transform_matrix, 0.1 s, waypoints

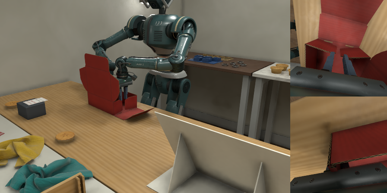R 441 -123 21, 30 1 -95, 0 100 1, 10. L 473 118 86, 0 0 -100, 100 0 0, 26. Base. Camera 1384 1256 586, -65 -68 -32, -72 69 -1
right matrix: -0.953 -0.003 0.304 0.441 -0.001 1.000 0.006 -0.123 -0.304 0.005 -0.953 0.021; gripper: 0.010
left matrix: 0.003 1.000 -0.001 0.473 1.000 -0.003 -0.004 0.118 -0.004 -0.001 -1.000 0.086; gripper: 0.026
base: 0.000 0.000 0.000

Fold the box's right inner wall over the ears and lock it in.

right matrix: -0.951 -0.001 0.310 0.440 0.002 1.000 0.008 -0.131 -0.310 0.008 -0.951 0.000; gripper: 0.008
left matrix: 0.005 1.000 -0.031 0.473 1.000 -0.005 0.012 0.121 0.012 -0.031 -0.999 0.072; gripper: 0.030
base: 0.000 0.000 0.001
